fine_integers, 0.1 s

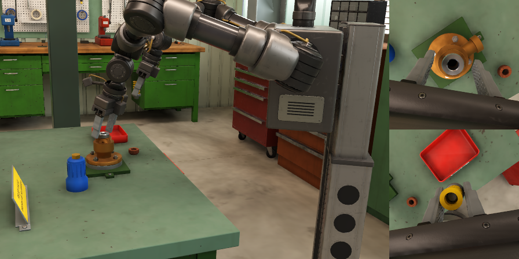R 615 -191 183, 39 5 -92, 12 -99 0, 31. L 623 127 117, 31 -7 -95, -23 -97 0, 62. Base. Camera 123 1381 499, 16 -95 -27, -98 -18 3
61466,-19144,18273,-30436,-1831,-6276,3061,62259,12695,11734,30444,-3564,4958,6235,0,0,0

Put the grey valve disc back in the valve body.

61561,-16091,18349,-30345,-2307,-6251,40,62199,12833,12408,30436,-3550,4965,6683,-6,0,2
